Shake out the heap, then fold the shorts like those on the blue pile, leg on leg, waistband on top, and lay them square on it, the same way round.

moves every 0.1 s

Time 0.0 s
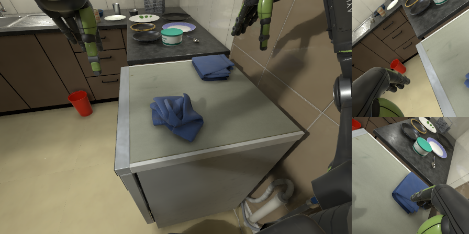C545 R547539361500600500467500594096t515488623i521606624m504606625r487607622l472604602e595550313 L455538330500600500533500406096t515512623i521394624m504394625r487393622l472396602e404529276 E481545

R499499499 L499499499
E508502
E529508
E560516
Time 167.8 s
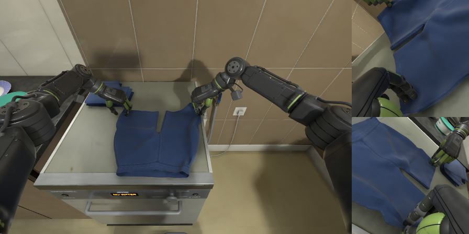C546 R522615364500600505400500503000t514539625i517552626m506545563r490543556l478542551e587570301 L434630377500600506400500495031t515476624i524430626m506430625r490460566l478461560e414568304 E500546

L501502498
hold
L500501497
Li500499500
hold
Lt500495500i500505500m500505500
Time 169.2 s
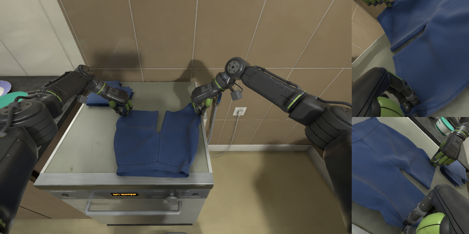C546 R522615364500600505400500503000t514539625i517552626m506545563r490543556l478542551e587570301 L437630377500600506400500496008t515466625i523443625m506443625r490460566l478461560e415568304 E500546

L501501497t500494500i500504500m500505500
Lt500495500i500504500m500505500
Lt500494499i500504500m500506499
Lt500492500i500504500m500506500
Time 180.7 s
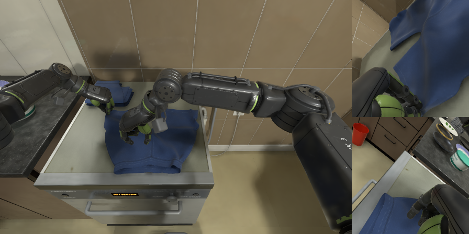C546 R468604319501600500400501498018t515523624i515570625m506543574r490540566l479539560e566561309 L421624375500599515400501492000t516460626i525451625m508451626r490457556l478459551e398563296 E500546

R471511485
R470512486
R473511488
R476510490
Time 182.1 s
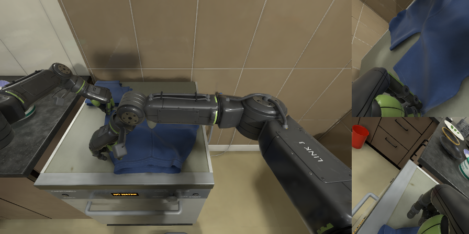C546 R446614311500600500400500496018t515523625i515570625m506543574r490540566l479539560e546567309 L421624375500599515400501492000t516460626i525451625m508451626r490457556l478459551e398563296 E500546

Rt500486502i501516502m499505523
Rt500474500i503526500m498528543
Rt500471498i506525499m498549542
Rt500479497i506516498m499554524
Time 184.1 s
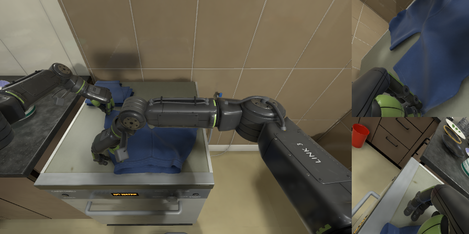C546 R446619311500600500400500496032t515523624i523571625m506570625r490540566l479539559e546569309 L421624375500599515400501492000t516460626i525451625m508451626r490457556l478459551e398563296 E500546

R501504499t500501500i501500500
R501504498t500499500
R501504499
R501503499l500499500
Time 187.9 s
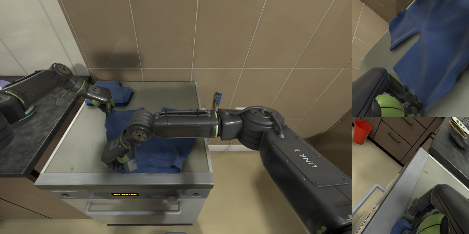C546 R449630311500600500400500496002t515536625i524554626m507552626r490540566l478539560e548575308 L421624375500599515400501492000t516460626i525451625m508451626r490457556l478459551e398563296 E500546

Rt500506500i500494499m499494499
Rt501504499i500497499m499496498
Rt501514496i498493498m499491496r500500499l501501499
Rt502523492i497489496m498487494r500500497l501500497
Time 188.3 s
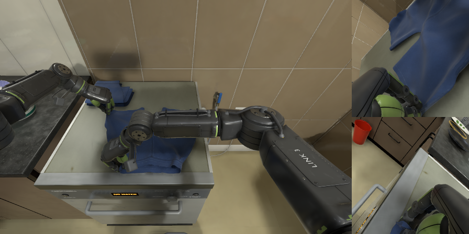C546 R449630311500600500400500496001t515535625i524552626m507551627r490540566l479539559e548575308 L421624375500599515400501492000t516460626i525451625m508451626r490457556l478459551e398563296 E500546

Rt503528489i496486495m498485492l501500497
Rr500500497l501500497
Rr500500497l501500497
Rr500500497
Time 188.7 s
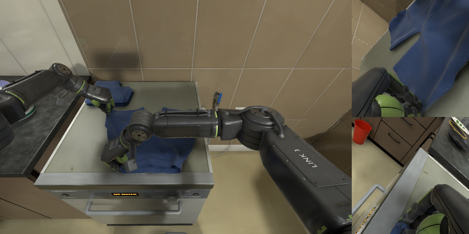C546 R449630311500600500400500496000t514536625i525549626m504549627r490540562l479539556e548575308 L421624375500599515400501492000t516460626i525451625m508451626r490457556l478459551e398563296 E500546

Rm500486492r500500497l500500498
Rr500501497l500500498
Rl500501498
Rr500501498
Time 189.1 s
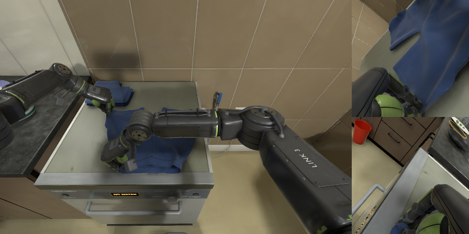C546 R449630311500600501400500496000t515536626i525549625m507549627r491540558l479539553e548575308 L421624375500599515400501492000t516460626i525451625m508451626r490457556l478459551e398563296 E500546

Rt503529489l500501499
R502500498r499501499l500501499e499496501 L502496498
R503497498e500496501 L502493498
R503493499i495488495r499501499l500501499e501497501 L503490498
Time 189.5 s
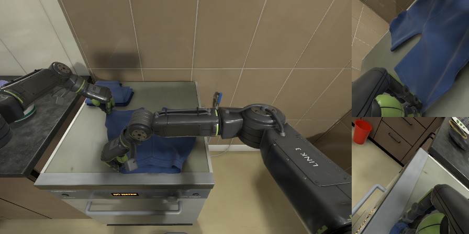C546 R449629311501600500400501496000t515536626i525550626m507550627r490541557l479541551e548574308 L422623374500599515400501492000t516460626i525451625m508451626r490457556l478459551e398563295 E500546

R503489499t502529488i494487494r500502499e502496501 L504487498
R503486499e501492502 L506484498501499500500
R503484499 L507481498
R504483500 L509479498
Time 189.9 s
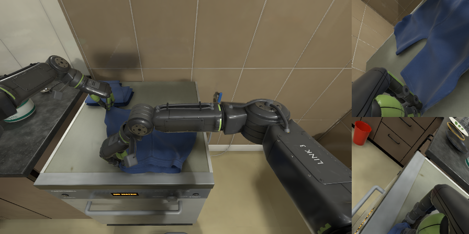C546 R450623311501600500400501496000t514536625i520551626m507550627r490543556l478542551e550571309 L424616374499599516400501491000t516460626i525451625m508451626r490457556l478459551e396559294 E500546

R505482500 L512476499501499499500
R507483499 L514475499
R507484499 L515475499
R508486499e502496501 L517474500500499500500e504486503
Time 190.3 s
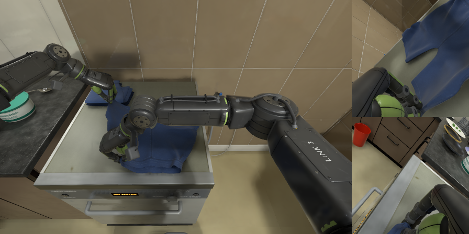C546 R453616311500600500400500496000t514536625i519551626m507550627r490543556l478542551e552567310 L430606374500599516401502490000t516460626i525451625m508451626r490457556l478459551e395555294 E500546

R510487499e508494501 L520475500e505485503
R511487499 L522475500
R511488499 L523477499501499500500
R512490499 L523479499
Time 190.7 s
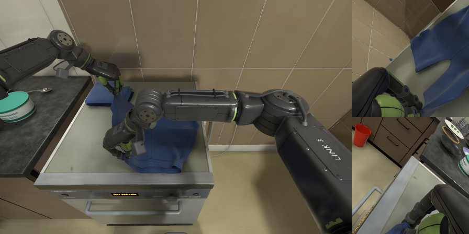C546 R457612311500600500400500496000t514536625i519551626m507550627r490543556l478542551e556565310 L438596375500599517401502489000t516460626i525451625m508451626r490457556l478459551e396549295 E500546

R512491499 L523481500
R513492500 L525484500
R514493499 L527486500501499500500
R515493499 L528487500e511491506
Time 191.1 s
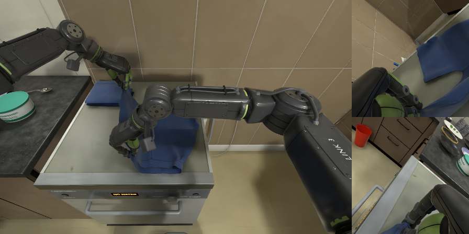C546 R462609311500600500400500496000t514536625i519551626m507550627r490543556l478542551e561563310 L449590375500598518401502488000t516460626i525451625m508451626r490457556l478459551e400546296 E500546

R514493499 L528487500500499500500
R515493500 L530489500500499499500
R516495499 L530491500501499499500
R516495499 L530492500
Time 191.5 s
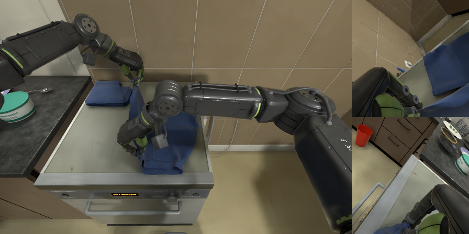C546 R468607311500600500400500496000t514536625i519551626m507550627r490543556l478542551e567562309 L461586376500598518401503486000t516460626i525451625m508451626r490457556l478459551e404543299 E500546

R516496499 L530493500501499500500
R516497499 L531496500e518494508
R516499499 L530498500501499500500
R516500499 L530501500
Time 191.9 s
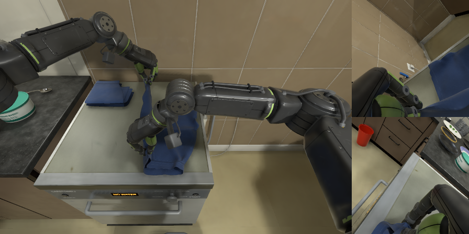C546 R475606312500600500400500496000t514536625i519551626m507550627r490543556l478542551e573562307 L473585377500598519401503485000t516460626i525451625m508452626r490457556l478459551e411541302 E500546

R516501499 L530503500501499500500
R516502499 L530505500
R516503499e515500495 L529507499
R515504499 L529509499501499499500
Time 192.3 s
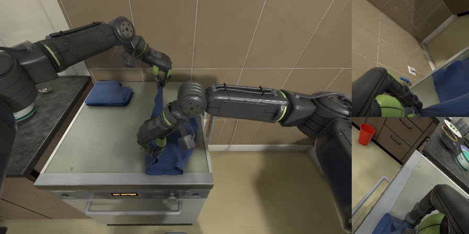C546 R481608312500600500400500496000t514536625i519551626m507550627r490543556l478542551e579563305 L486588377500598519401503484000t516460626i525451625m508452626r490457556l478459551e418542305 E500546

R515504500 L528510500
R514505499 L527510500501499500500e522502507
R513505499 L526510500
R513506499 L524512499501499500500
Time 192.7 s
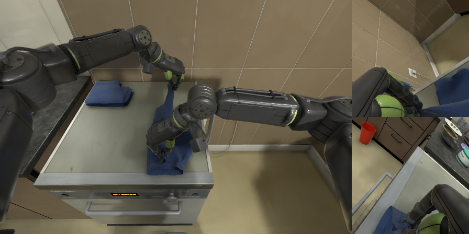C546 R486610312500600500400500496000t514536625i519551626m507550627r490543556l478542551e585564303 L496593378500598520401503483000t516460626i525451625m508452626r490457556l478459551e426543307 E500546

R512507498 L523515499
R511508499 L521517499
R510509499 L521519500501499499500
R510510499 L520521499
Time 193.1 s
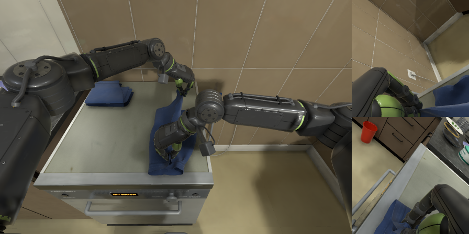C546 R491614312500600500400500496000t514536625i519551626m507550627r490543556l478542551e589566301 L506600378500598520402503482000t516460626i525451625m508452626r490457556l478459551e433548309 E500546

R509511499 L519522499501499500500
R508511499 L516523499501499500500t501473490i495512495
R507511499 L514523499e517513502
R506510499 L511522499
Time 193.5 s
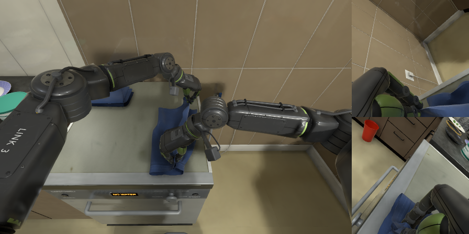C546 R495619312500600500400500496000t514536625i519551626m507550627r490543556l478542551e592569298 L514612378500598521402504481000t517459626i527451625m508451626r490457556l478459551e440553310 E500546

R504509499 L508519499501499500500
R503508499 L506516499
R502507499 L504513498
R501505499 L503510498
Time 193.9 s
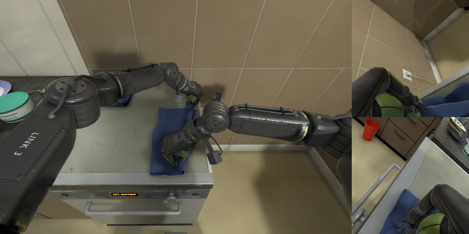C546 R497623312500600500400500496000t514536625i519551626m507550627r490543556l478542551e593571297 L516619378499598521402504480000t517459626i527451625m508451627r490457556l478459551e443558310 E500546

R500503499 L501506499
R500501499 L500503499
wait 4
R499499499
R498499499 L498499499
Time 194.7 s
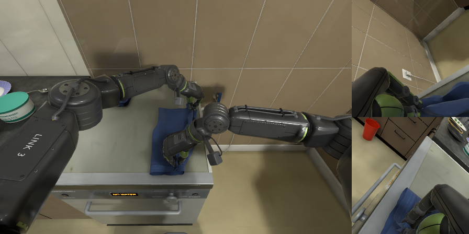C546 R497624312500600500400500496000t514536625i519551626m507550627r490543556l478542551e593572297 L517621378499598522402504480000t517459626i527451625m508451627r490457556l478459551e444559310 E500546

hold
L498499499
hold
hold
R499499499500500501500 L500498498
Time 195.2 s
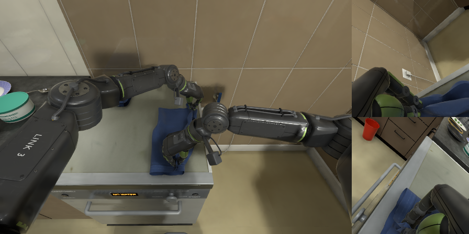C546 R497624312500600500400500496000t514536625i519551626m507550627r490543556l478542551e593572297 L516621379499598522402504480000t517459626i527451625m508451627r490457556l478459551e444559310 E500546

R500499499500500502500 L500498498501499501500
R502499498500500504500 L501498499501499502500
R502499498500500505500 L502499499501500502500
R503500499500500505500 L504500498501500503500
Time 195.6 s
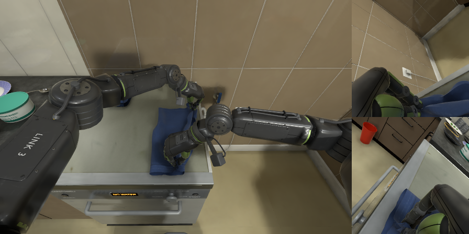C546 R497624312495600500400495496000t514536625i519551626m507550627r490543556l478542551e596573295 L517621379497597523402502479000t517459626i527451625m508451627r490457556l478459551e445559310 E500546

R503500499500500506500i500485494 L504500498502500504500
R504499498500500508500e513505489 L504500499503500504500
R504499498500500509500e513506488 L504500499503500504500
R504500498500500510500e512508487 L504500498503499505500
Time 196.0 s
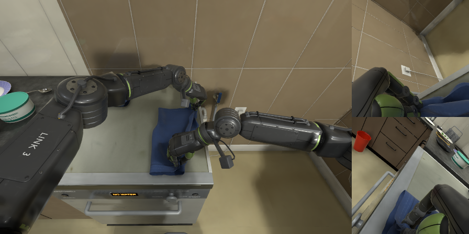C546 R498624312486599500401486496000t514536626i519550626m507549627r490543556l478542551e601575290 L519621379492596525402498479000t517459626i527451625m508451627r490457556l478459551e449557310 E500546

R504500498500500510500 L503501499503499505500
R504500498500500509500 L503502499503500505500e510505498
R503500498500500509500 L502502499502500505500
R503501499500500509500 L502503498502499505500
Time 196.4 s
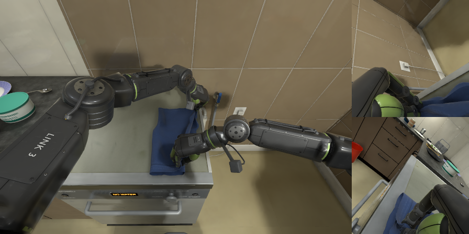C546 R500624312472596500404472495000t514536626i519550626m507549627r490543556l478542551e605579285 L520623379485594529403491478000t517459626i527451625m508451627r490457556l478459551e452557310 E500546

R503502499500500509500 L503503499503499505500e511504498
R502502498500500509500 L502503499503500505500
R502502499499500508500 L501503498502500504500
R502501499500500506500 L500502498502500503500e505505499
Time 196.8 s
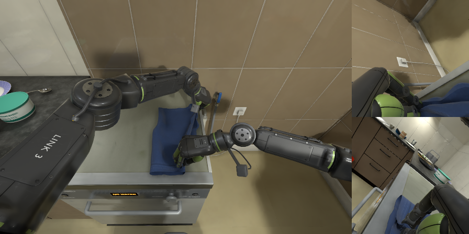C546 R501625311460591500409460496000t514536625i519550626m507549627r490543556l478542551e608584279 L521624379478592532404484477000t517459626i527451625m508451627r490457556l478459551e456558309 E500546

R501501499500500504500 L500503498502500503500e505507499
R500500499500500503500 L500502498e506506500
R500501499500500503500 L500501499501500501500e504506499
hold
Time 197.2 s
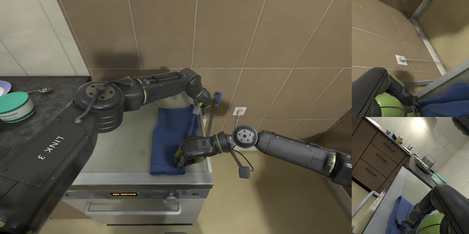C546 R502625312453588500412453496000t514536625i519551626m507549627r490543556l478542551e609587277 L521626379474591534405481477000t517459626i527451625m508451627r490457556l478459551e457560309 E500546

hold
hold
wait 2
R500499498t504525490i501487495m498489493r500500501l500500501 L500498498t500477491i495509496m497509494l500500501
R501499498t502511495i503498498m499501496r500498503l501499503 L501498498t499492496i498498500m498498497r500502504l501501503
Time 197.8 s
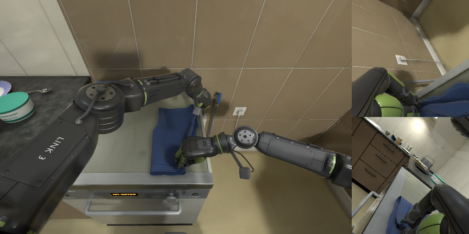C546 R502626311453588500412453496000t514536625i523550626m506550627r490543557l478541551e609587276 L522626379474590534405481477000t516459626i526451625m506451626r490457556l478459551e457560309 E500546

R502499499t501495499i503512501m500515500r500499505l501498507 L502499498t499509499i498486501m500486499r500503508l501502507e504507499
R502499499t501490499i500515500m500517499r500499505l500499504 L501499499t499516499i499486500m500483500r500501505l500501505e504509499
R501499499t501487500i500518500m500516500r500499503 L501499499t499518499i498485499m500484500r500500502l500501502e504507499
R501499499t500492500i500511499m500507499r500500502l500500502 L501498499t499509499m500493500r500500502l500500502e504505499
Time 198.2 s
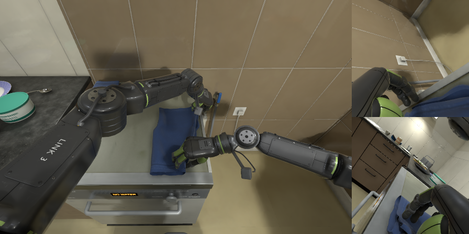C546 R503626311453588500412453496022t515528624i524564626m506567625r490541562l478540556e609587276 L523626379474590534405481477022t515472625i525436625m506434625r490459562l478460557e458562309 E500546

R502499499t500498500i500504499m500501500r500500502 L501499498i499496500m500498500e504505499
R502499499r500500502 L501499498r500500502e504505499
R502500499i500499500r500500502l500500501 L502499498r500500502l501500501e506505499
R501500499l500500501 Le505505499
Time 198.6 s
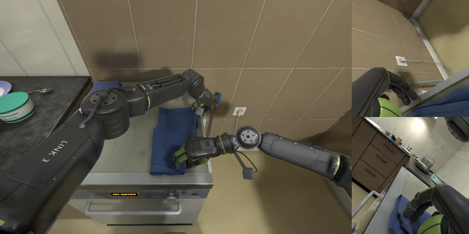C546 R504626311453588500412453496027t515526624i524568625m506568625r490541565l478540558e610587275 L524626379474590534405481477028t515475624i524432625m506432625r490459565l479461559e459564308 E500546

R502499499r500499501 L501498499
R501499499r500499501 L501499498
Rl501499501 L501499498500500500500
R500499499
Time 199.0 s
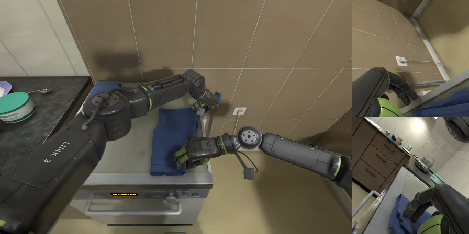C546 R505626311453588500412453496027t515526624i524568625m506568625r490540566l479539560e610587274 L524626379474590534405481477028t515475624i524432625m506432625r490460566l479461559e460565308 E500546

hold
R499499499
hold
R499498499 L499497498
R500497499 L500497498
R501496499 L501496499
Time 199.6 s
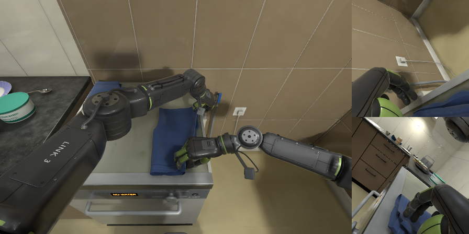C546 R505626311453588500412453496027t515526624i524568625m506568625r490540566l479539560e611587274 L525626379474590534405481477028t515475624i524432625m506432625r490460566l479461559e460565308 E500546

R501495499 L501495498
R501493499 L501494498
R502492499 L501493498
R503492499 L501492498
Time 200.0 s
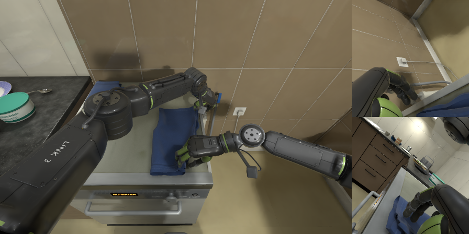C546 R506624311453588500412453496027t515526624i524568625m506568625r490540566l479539560e612586274 L526624379474590534405481477028t515475624i524432625m506432625r490460566l479461559e461564308 E500546

R503491499 L500491497
R503490499 L500490497
R504490499 L499489497
R505490499500501499500 L499488497500499499500
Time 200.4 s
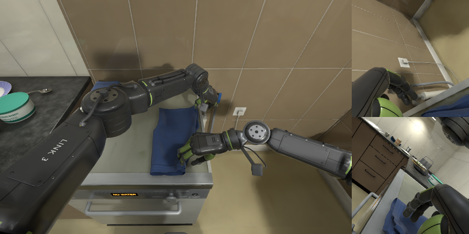C546 R508620311453588500412453496027t515526624i524568625m506568625r490540566l479539560e613584273 L526620378474590534405481477028t515475624i524432625m506432625r490460566l479461559e460562308 E500546

R504490499499502498500 L498487497499498498500
R504490499499503497500 L495486496499496497500
R505490500499504496500 L490484495499494495500
R505489500498506495500 L485482494499493494500e473499504
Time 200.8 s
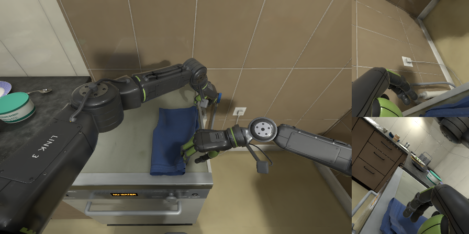C546 R511616312456590501410456500027t515526624i524568625m506568625r490540566l479539560e615580272 L524615377476592531405485472028t515475624i524432625m506432625r490460566l479461559e454559309 E500546

R504488499498506495500 L481481494499493494500e470502503
R505489499498506495500e505485500 L477480493499493494500
R506489500498505495500e505485500 L474478493499493494500
R506489501499505495500 L472476492499493494500
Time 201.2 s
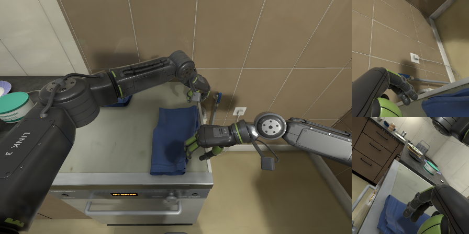C546 R513612312462593501408462509027t515526624i524568625m506568625r490540566l479539560e618573272 L517607375481594529407492463028t515475624i524432625m506432625r490460566l479461559e439557310 E500546

R506490501498506495500 L469479491498493494500
R506489500498506495500 L467477491498493494500
R506489500498505495500 L466478491498493494500
R507489501498505496500 L466479490499493494500
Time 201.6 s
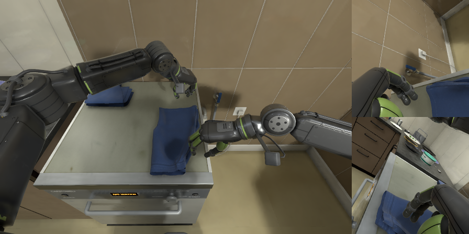C546 R517607312470595502406470518027t515526624i524568625m506568625r490540566l479539560e619569271 L503597371488596525412501452028t515475624i524432625m506432625r490460566l479461559e423554308 E500546

R507489501498505495500 L466481490499493494500
R507489501499506495500 L466482490498493494500
R507490501499506495500 L467483490498493494500
R507490501498505495500 L468486490499493494500e471496486
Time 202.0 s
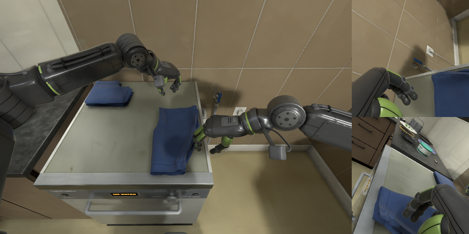C546 R520604313476597502406476526027t515526624i524568625m506568625r490540566l479539560e620565271 L491590367493597523417507445028t515475624i524432625m506432625r490460566l479461559e408553302 E500546

R507491501498505495500 L470489490499493494500
R508491502499506496500 L474492490498494495500
R509491502499507496500 L476495490498494496500
R509491502500508497500 L478496490499495498500
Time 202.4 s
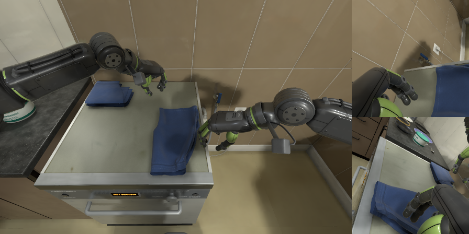C546 R524601314482598501408483534027t515526624i524568625m506568625r490540566l479539560e621562270 L479587363499598520424513437028t515475624i524432625m506432625r490460566l479461559e397553296 E500546

R509492502501509497500 L479497490499496499500
R509492502501509497500 L480497490498496499500
R510492503501509497500 L479497490498496499500
R510492504501509498500 L479497490499495500500
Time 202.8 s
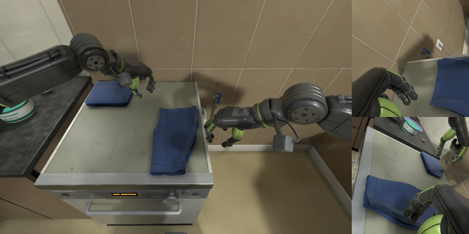C546 R529597316487599504413487547027t515526624i524568625m506568625r490540566l479539560e623560267 L469586359500598518429513431028t515475624i524432625m506432625r490460566l479461559e390553290 E500546

R510492504500508498500 L480497489499495500500
R510492504500508497500 L481496489499496499500
R511492505501509497500 L481497489499496499500
R511493505501509497500 L481498489499496500500e488495486
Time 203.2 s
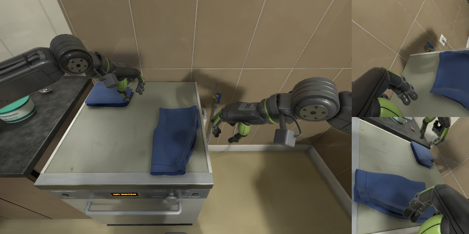C546 R534594318491599506419489558027t515526624i524568625m506568625r490540566l479539560e624558265 L460585355500599517434513426028t515475624i524432625m506432625r490460566l479461559e384554284 E500546

R511493505501509497500e503494497 L481498488498496500500e488497486
R512492506501509497500 L482497488498496499500e488498485
R512492506501508497500 L483498488499496499500e489501486
R511494506501508498500 L484499490499496499500e491500487
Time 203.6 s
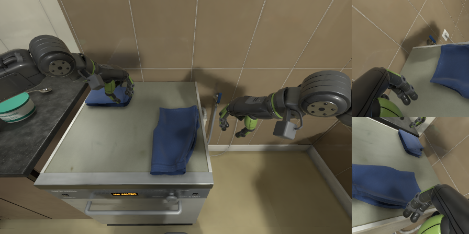C546 R539591321495600508426491567027t515526624i524568625m506568625r490540566l479539560e625555264 L454584351500599515438512422028t515475624i524432625m506432625r490460566l479461559e378552278 E500546

R509495505501507498500 L487499491499496499500
R508496504500506498500 L489499492499497500500
R506495503500505499500 L492497493500498500500
R505497503500503499500 L493499494499498500500
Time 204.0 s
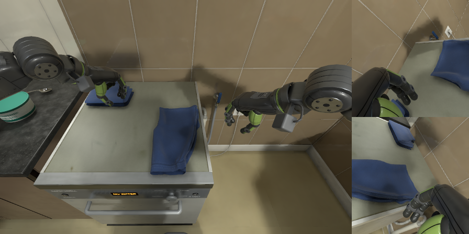C546 R543589324499600509434493574027t515526624i524568625m506568625r490540566l479539560e625555264 L448583347500599514442512419028t515475624i524432625m506432625r490460566l479461559e375552273 E500546

R504498502501502499500 L495499496
hold
hold
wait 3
R501499499 L501500499
